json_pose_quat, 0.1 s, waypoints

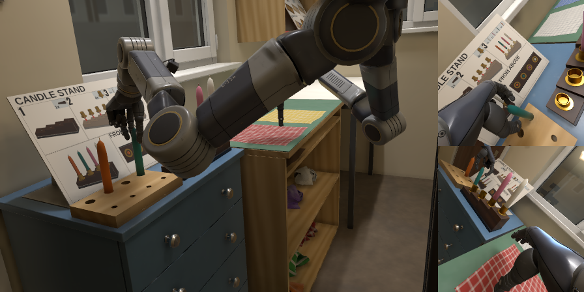R 437 -330 842, 27 14 -95, 84 45 31, 96, tips 15 -12 123, 21 106 124, 4 106 125, -13 107 122, -28 104 102. L 612 119 895, 0 0 -100, -91 42 0, 42, tips 15 -18 124, 23 -75 125, 6 -75 125, -10 -40 66, -21 -39 60. Base. Camera -28 791 1121, 48 -83 -29, -87 -48 -8
{"right": {"position": [0.437, -0.330, 0.842], "rotation": [0.080, 0.507, 0.848, 0.133], "gripper": 0.096, "thumb": [0.015, -0.012, 0.123], "index": [0.021, 0.106, 0.124], "middle": [0.004, 0.106, 0.125], "ring": [-0.013, 0.107, 0.122], "little": [-0.028, 0.104, 0.102]}, "left": {"position": [0.612, 0.119, 0.895], "rotation": [0.001, -0.540, 0.842, 0.001], "gripper": 0.042, "thumb": [0.015, -0.018, 0.124], "index": [0.023, -0.075, 0.125], "middle": [0.006, -0.075, 0.125], "ring": [-0.010, -0.040, 0.066], "little": [-0.021, -0.039, 0.060]}, "base": [0.000, 0.000, 0.000]}

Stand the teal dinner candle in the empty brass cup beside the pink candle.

{"left": {"position": [0.612, 0.120, 0.890], "rotation": [0.002, -0.540, 0.842, 0.001], "middle": [0.006, -0.076, 0.125], "ring": [-0.010, -0.041, 0.065]}}
